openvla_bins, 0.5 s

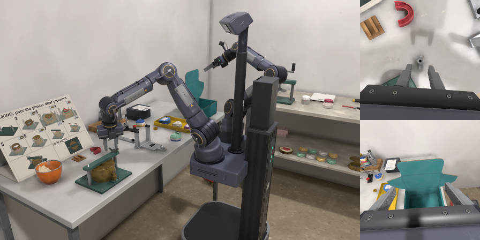R 190 -329 1838, -70 39 60, 52 -30 80, 110. L -326 128 1376, -8 85 53, 90 -16 40, 36. Base. Camera 677, -1 -94 -35

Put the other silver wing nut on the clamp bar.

128 128 128 128 128 128 255 126 162 148 127 128 129 84 128 128 128
